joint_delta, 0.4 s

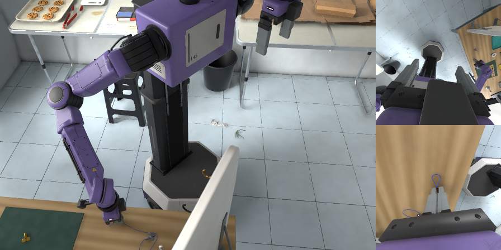R joints 127 133 34 102 41 82 84, 243 -551 25, 5 7 -100, -84 54 0, 5. L joints 155 -8 54 60 27 -122 92, 420 -62 607, 0 0 -100, 0 -100 0, 94. Torso joints 821. Camera 767 -715 1077, -47 46 -75, 70 71 -1

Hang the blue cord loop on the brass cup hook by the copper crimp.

R386423628627487593398501 L500500500501500501500500
